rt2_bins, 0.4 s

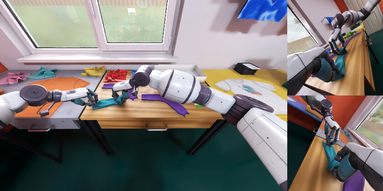R 707 150 784, 5 16 -99, 33 93 17, 9, tips 22 45 151, 30 74 153, 6 75 153. L 679 311 783, 25 -34 -91, -51 75 -42, 0, tips 17 -52 152, 30 -59 154, 6 -65 153. Base. Head 0 42. Camera 264 0 1224, 74 0 -67, 0 -100 0

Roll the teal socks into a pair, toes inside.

0 128 127 128 137 125 128 255 127 117 132 128 133 131 128 130 129 128 128 128 128 128 128 255 128 128 128 128 128 128 128 128 128 128 128 128 128 128
